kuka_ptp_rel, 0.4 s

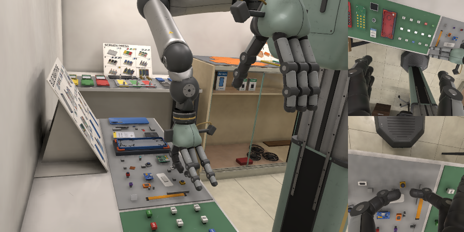R joints 82 22 -117 107 -55 -13 78, 398 -50 894, -4 13 -99, -5 99 14, 15, tips 0 -18 129, 23 103 129, 0 14 131, -23 103 129. L joints 138 40 -126 131 -65 24 -95, 409 198 1190, 0 0 -100, 0 -100 0, 126, tips 0 76 145, 23 -74 147, 0 -74 147, -23 -74 147. Torso joints 879. Base. Camera 769 556 1282, -45 -84 -30, -89 44 9

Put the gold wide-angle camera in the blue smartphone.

R: PTP_REL {A1 -0.19, A2 -0.04, A3 -0.08, A4 -0.32, A5 0.17, A6 -0.03, A7 -0.27}
R: GRIP(12.2)
R: SET_thumb({thumb_x 0.0, thumb_y 2.4, thumb_z 0.5})
R: SET_index({index_x 0.0, index_y 1.8, index_z -2.1})
R: SET_middle({middle_x 0.0, middle_y 3.4, middle_z 1.4})
R: SET_ring({ring_x 0.0, ring_y 1.8, ring_z -2.1})
